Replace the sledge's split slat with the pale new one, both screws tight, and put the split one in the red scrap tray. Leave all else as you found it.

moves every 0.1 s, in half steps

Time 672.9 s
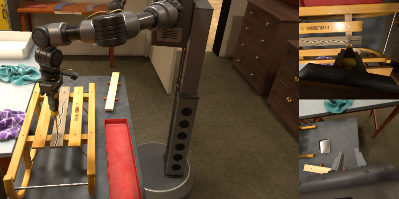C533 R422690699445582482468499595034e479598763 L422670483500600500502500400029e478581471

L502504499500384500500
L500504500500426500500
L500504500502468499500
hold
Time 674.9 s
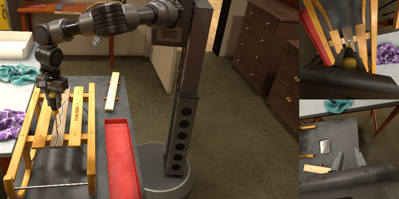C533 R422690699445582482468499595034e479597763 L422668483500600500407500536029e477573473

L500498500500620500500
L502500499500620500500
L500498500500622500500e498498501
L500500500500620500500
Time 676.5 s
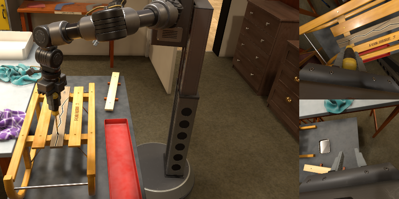C533 R422690699445582482468499595034e479597763 L423670483500600500530500595029e477578472

L500504500501376502500
L500504500500376500500
L497504499500378500500
L499504498500376500500
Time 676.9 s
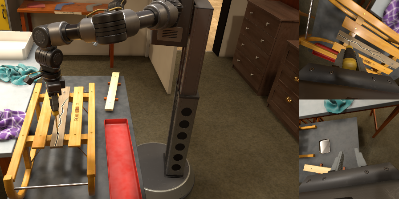C533 R422690699445582482468499595034e479597763 L422670483501600500447501585029e478580472

L499504498501376502500e504508498
L500504500501376502500e504498498
L500504500501376502500
L500504500500378500500e500502500
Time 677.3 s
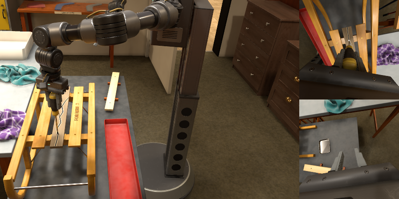C533 R422690699445582482468499595034e479597763 L423670483500600500401500514029e478581471

L499504498500376500500e500496500
L499504498500378500500
L499504498500378500500
L499504498500378500500e500500500
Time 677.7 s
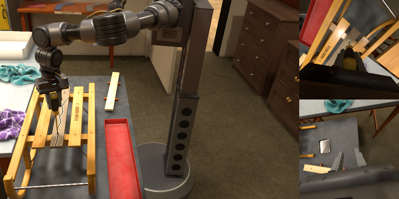C533 R422690699445582482468499595034e479597763 L422670483500600500425500434029e478581471

L499504498500376500500
L500504500500378500500e500500500
L500504500500378500500e500496500
L502504499500376500500
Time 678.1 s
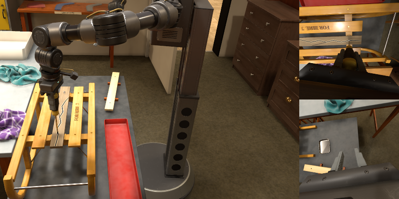C533 R422690699445582482468499595034e479597763 L422670483500600500503500400029e478580471

L502504499500386500500e500502500
L501504497502426499500
hold
L500504500500494500500
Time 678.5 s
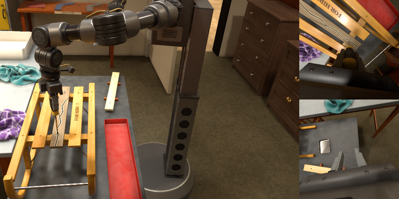C533 R422690699445582482468499595034e479597763 L422670482500600500554500416029e478580471

hold
hold
L502496499502504499500
L502488499502514499500
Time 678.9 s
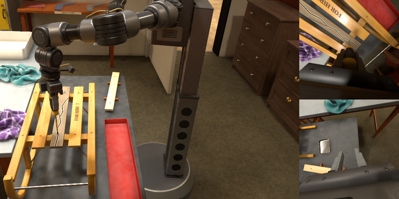C533 R422690699445582482468499595034e479597763 L422669483500600500554500416029e478580471

L500488500500554500500
L500494500500594500500
L501500502500616500500
L501500502500620500500e499482503
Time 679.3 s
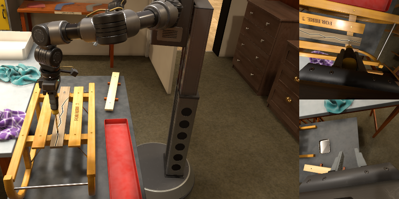C533 R422690699445582482468499595034e479597763 L422668482500600500501500400029e478579471

L500500500500620500500
L500498500500620500500
L500498500500620500500
L500498500500620500500
